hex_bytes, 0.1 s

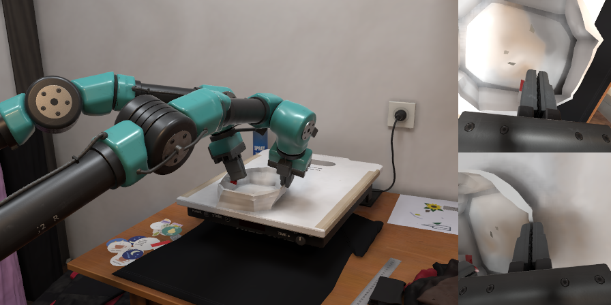R 137 409 1117, -2 89 46, 89 23 -40, 2. L 11 398 1129, 32 94 -13, -38 1 -92, 2. Camera 602, -1 29 96, 100 3 0

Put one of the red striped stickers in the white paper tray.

7FF801800800800800F457E0800871800800800F3B
